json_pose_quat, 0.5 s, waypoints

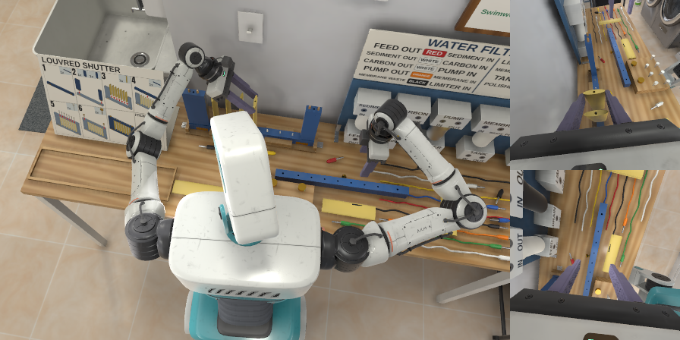R 360 -330 987, 0 0 -100, -100 4 0, 70. L 545 23 991, -6 -66 -75, -100 9 0, 49. Base. Camera -210 -33 2106, 42 2 -91, 7 -100 0
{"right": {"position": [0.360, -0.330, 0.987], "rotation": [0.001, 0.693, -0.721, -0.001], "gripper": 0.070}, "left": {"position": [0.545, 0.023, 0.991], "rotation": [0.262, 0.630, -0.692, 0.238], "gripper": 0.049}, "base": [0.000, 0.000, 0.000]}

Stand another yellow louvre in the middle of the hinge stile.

{"left": {"position": [0.545, 0.023, 0.992], "gripper": 0.070}}
